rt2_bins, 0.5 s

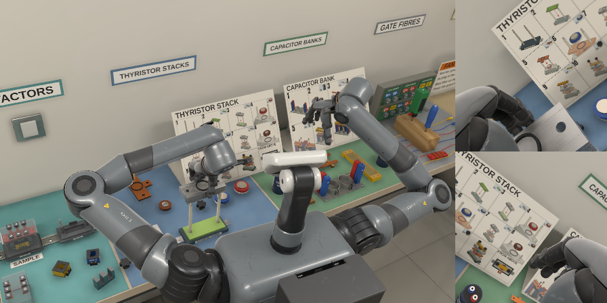R 461 -352 320, 0 0 -100, 100 0 0, 96, tips 17 -13 122, 29 106 123, 6 107 125, -18 107 121. L 452 29 198, -1 1 -100, -99 -12 0, 50, tips 16 -14 124, 27 -80 125, 6 -80 124, -14 -42 56. Base. Camera -465 414 1126, 70 -35 -62, -39 -92 7

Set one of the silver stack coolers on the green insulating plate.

0 128 128 128 128 128 128 0 128 128 128 128 128 128 128 128 128 128 128 128 125 123 109 129 129 130 161 128 128 128 128 128 128 128 128 128 128 128 128 128 128 128
